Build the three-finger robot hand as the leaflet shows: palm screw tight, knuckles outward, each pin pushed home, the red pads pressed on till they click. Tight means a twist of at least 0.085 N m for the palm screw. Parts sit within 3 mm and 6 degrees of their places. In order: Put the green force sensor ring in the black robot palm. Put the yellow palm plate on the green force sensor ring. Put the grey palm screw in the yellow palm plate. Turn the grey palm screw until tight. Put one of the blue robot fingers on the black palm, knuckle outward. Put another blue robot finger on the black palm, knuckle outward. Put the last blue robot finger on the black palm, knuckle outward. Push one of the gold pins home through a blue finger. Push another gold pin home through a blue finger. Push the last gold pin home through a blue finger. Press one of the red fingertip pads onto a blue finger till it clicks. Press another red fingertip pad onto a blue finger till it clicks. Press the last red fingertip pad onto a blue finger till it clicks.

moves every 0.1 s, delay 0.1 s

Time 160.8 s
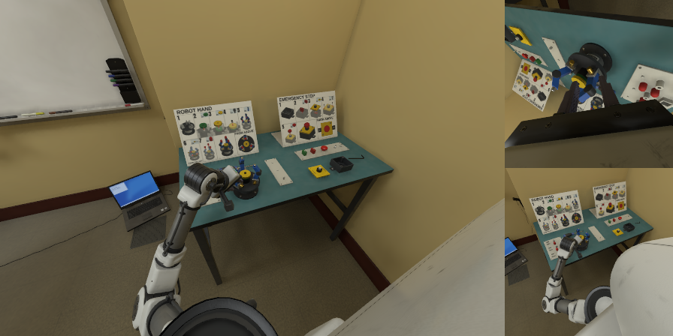C541 R482616365533573560438564455037e436642277 E474541

R471496499481474470500e499500497
R469502505479474471500e491494495
R469508512478474472500e490492496
R467514518477474473500e493493501
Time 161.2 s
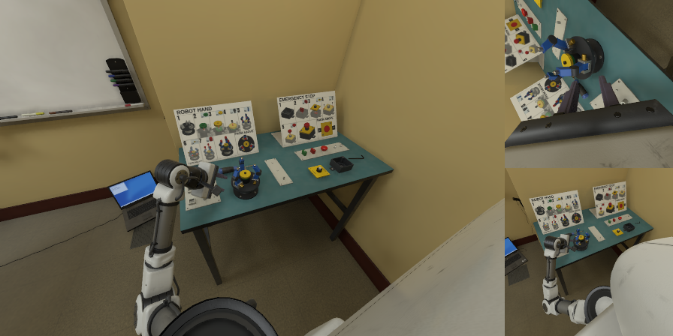C541 R469615366543573553491562422037e433641276 E474541

R467517522476475474500
R468519523475475475500
R470520522475476477500
R476522518479480482500
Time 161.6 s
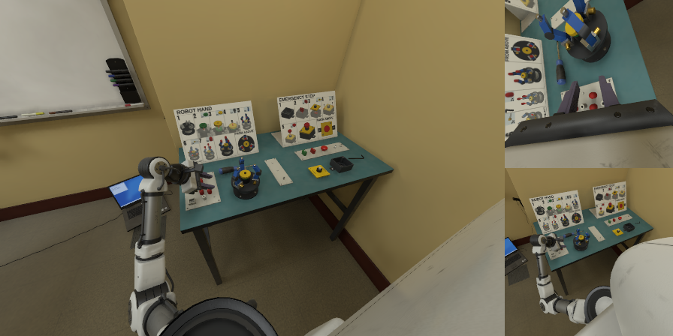C541 R456622375553572545539526412037e433638280 E474541

R483523514484486488500
R492523510491492493500
R499521507496496497500
R502517504
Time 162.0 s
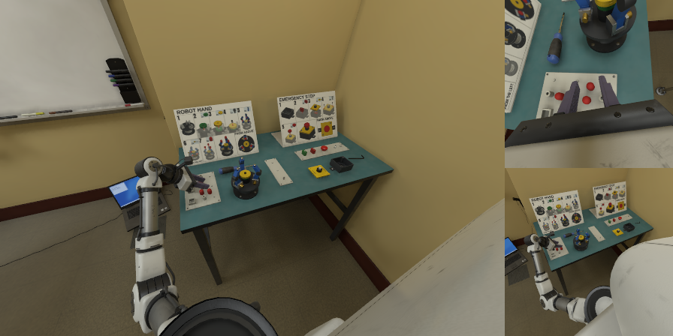C541 R450632380558571540557500418037e434638282 E474541

R502511502
R501505500
hold
hold
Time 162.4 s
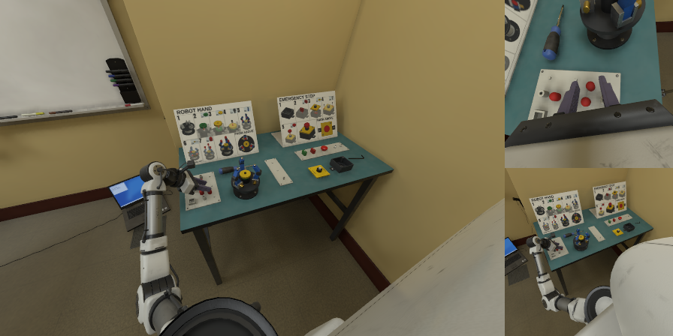C541 R451636381558571540557500418037e435640281 E474541

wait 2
R501504501500500500494
R503508503e500501498
R504513504500499500500
R503515504
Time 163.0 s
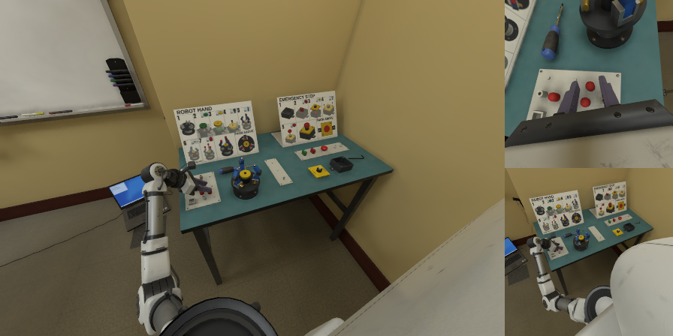C541 R451639382557571540558500418031e436640280 E474541

R503516503
R502514502
R501510501
R500505500
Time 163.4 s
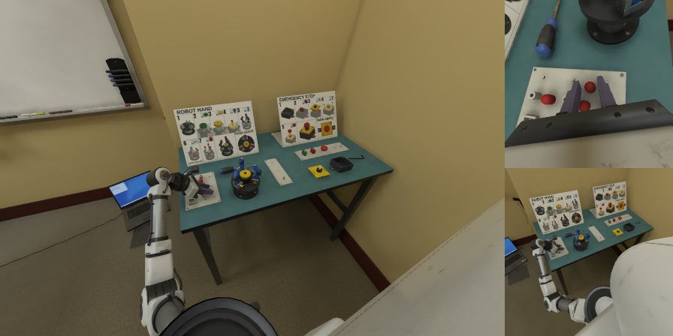C541 R452644383557571541558500419031e438643280 E474541

hold
hold
R500500500500500500469
hold
hold
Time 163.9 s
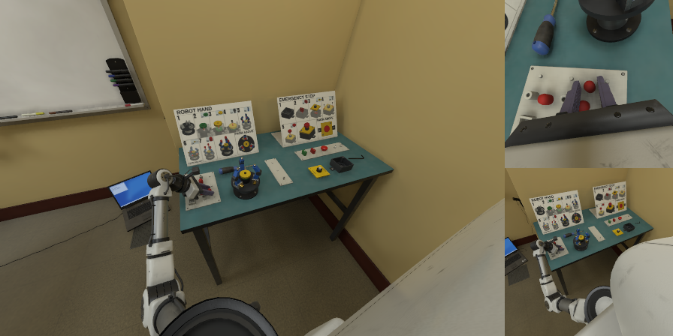C541 R452645383557571541558500419031e438643279 E474541

hold
hold
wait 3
R500496500
R501491500501501501500
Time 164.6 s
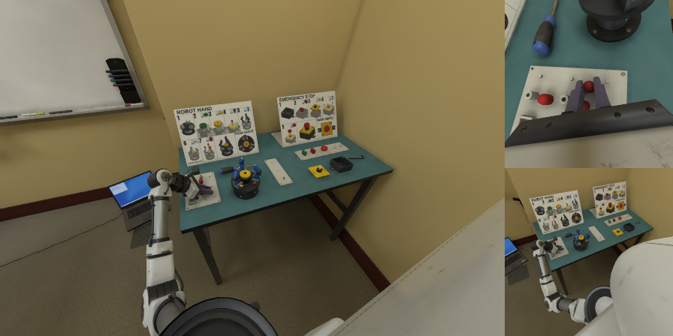C541 R452644383557571541558500419019e438643280 E474541

R502485500504504503500
R503482501508509506500
R504479501515515511500
R506479502521521516500
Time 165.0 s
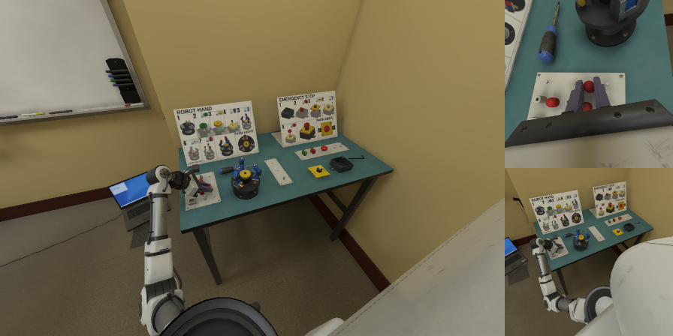C541 R453638383556572542550510414019e436641281 E474541

R508479502524525519500e492493499
R509480502525527521500e491492499
R508480502525527522500e492492500
R509480502525527523500e493492501
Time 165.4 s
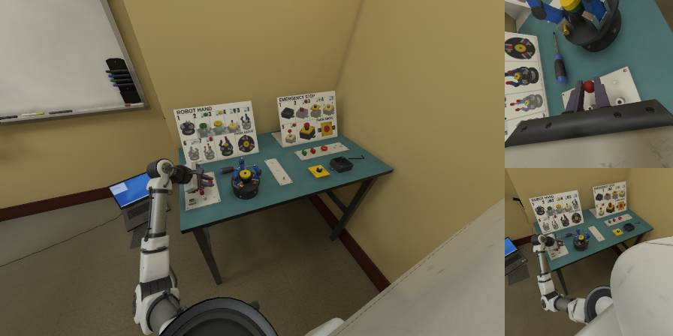C541 R457630384552572547509550414019e433638281 E474541

R509480502525528524500
R509480503524528525500
R508480502523528526500
R509480502522528526500
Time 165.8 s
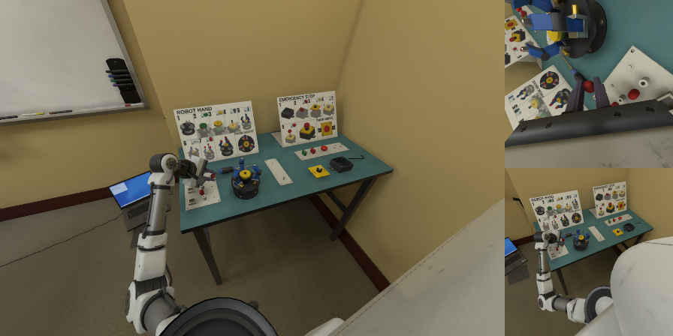C541 R460621385546572553457570443019e430634282 E474541

R509480502521528526500e489485502
R508480503520528527500e488483503
R508480502520528528500e488483503
R508481502519528528500e489483503
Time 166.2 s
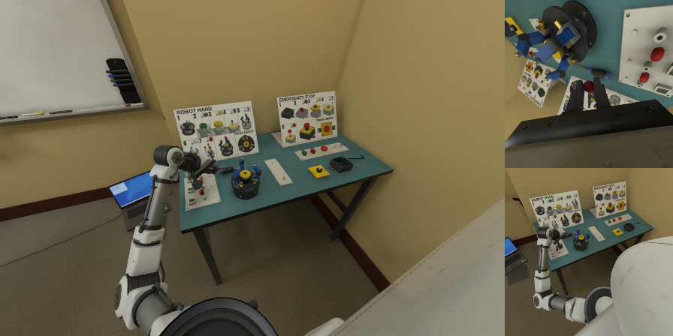C541 R464613386540572557417555489019e425627283 E474541

R508480502519527529500e489481504
R508480502518527529500e489479504
R509480501517528530500
R508481502516528530500
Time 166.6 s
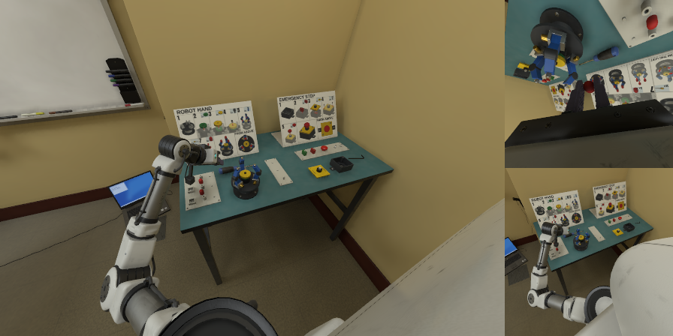C541 R467604386533572562407513535019e421618285 E474541

R509482502515528531500
R509485502514528531500
R510490502513528531500
R511495502512528532500e493478503
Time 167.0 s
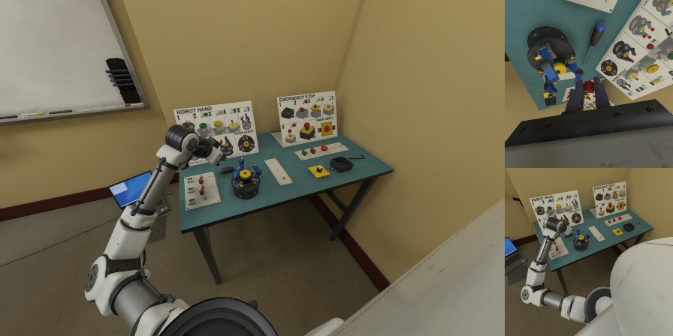C541 R471598387526571565434464566019e417609287 E474541

R512499502511528532500e493478502
R511501502511528532500e494480501
R511502502510528533500e495480502
R512503502509527533500e496477504
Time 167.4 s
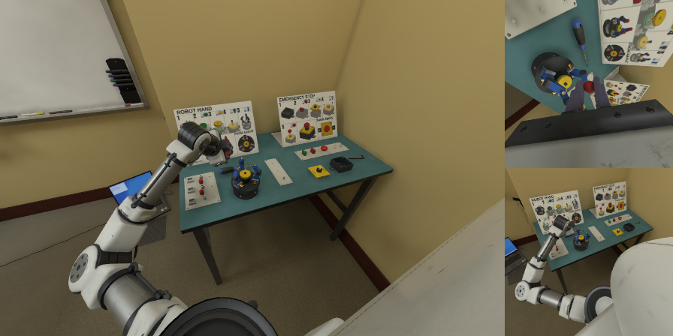C541 R477597388518571568496432573019e415600288 E474541

R513503502507527533500
R512503502506528533500
R512502502506528534500
R512502502505528534500
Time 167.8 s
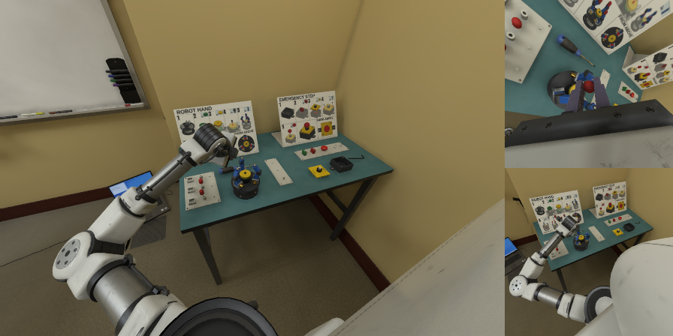C541 R481598389511572569549436559019e414589290 E474541

R512502501504528534500
R512502502503528533500
R511503502502527532500
R511505503501524530500e506470509
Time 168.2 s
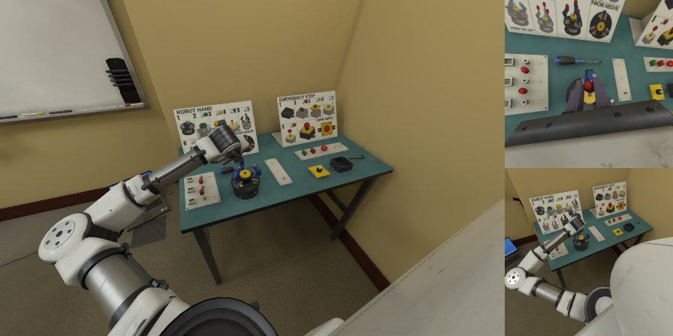C541 R486599390504571570591469527019e415577294 E474541

R508507505500519523500
R505508506500513516500
R503508506500507509500
R501507505
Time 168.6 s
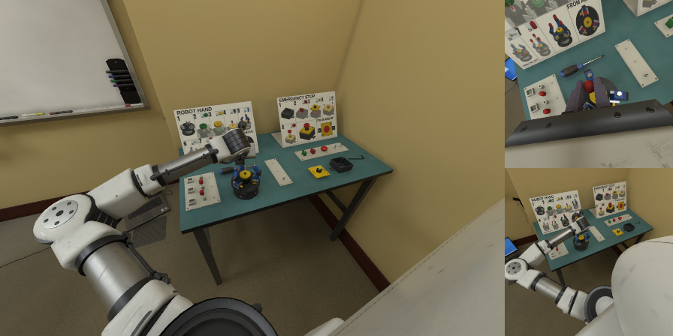C541 R490603392499571570600499503019e418571297 E474541

hold
R500501501
R500500500500500500500
R500500500
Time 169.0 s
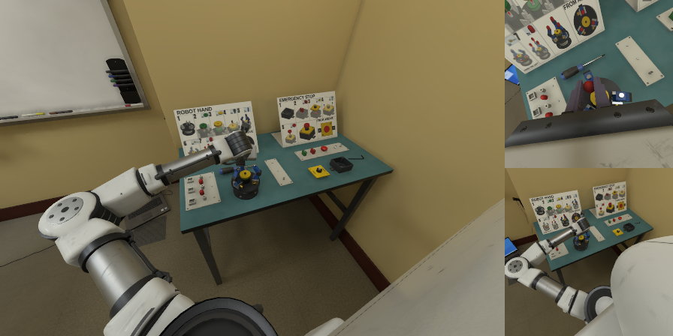C541 R490604393498571570600500502019e418572298 E474541

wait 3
R500500502
R500500503
R500501504
R500501505
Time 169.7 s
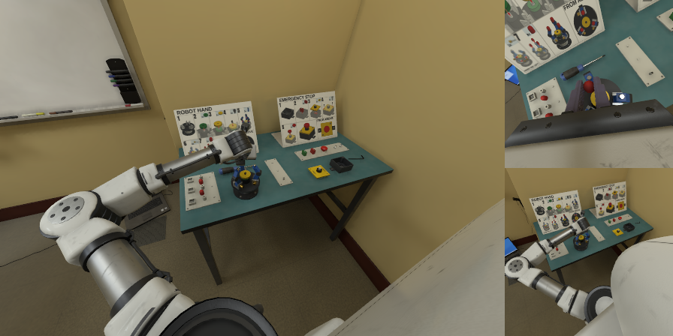C541 R490604394498571570600500502019e418572298 E474541

R500501506
R500500506
R500500505
R500500505
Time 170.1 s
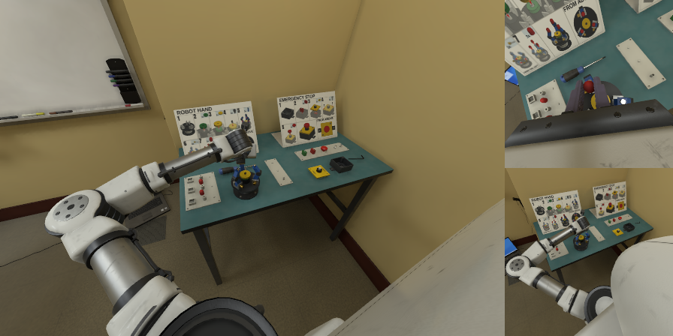C541 R490605396498571570600500502019e419572299 E474541

R500501505
R500501505
R500501505
R500501505
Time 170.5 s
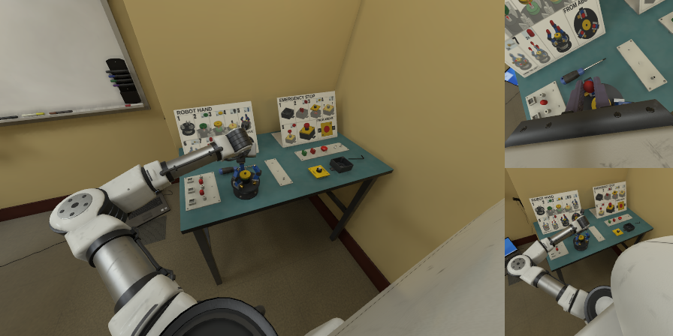C541 R490605398498571570600500502019e420572300 E474541

R501502504
R500504502
R500505501
R500506500
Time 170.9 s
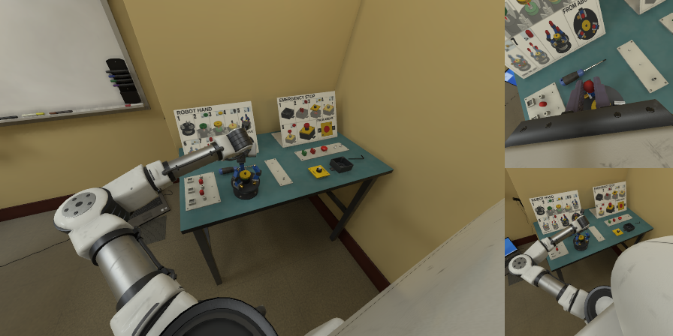C541 R490606400498571570600500502019e420573301 E474541

R500506500
R500507500
R500506501
R500505500
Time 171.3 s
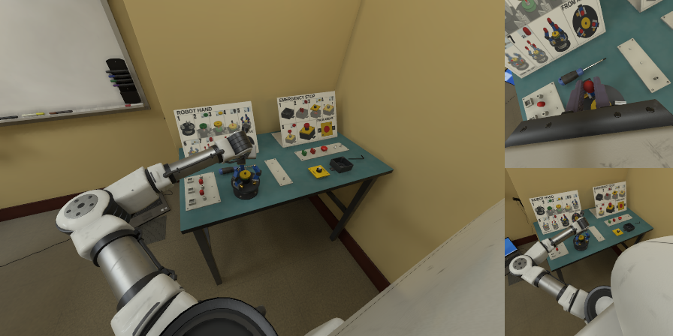C541 R490608400498571570600500502019e420574301 E474541

R500505500
R500505500
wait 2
R500502500
R500498500
hold
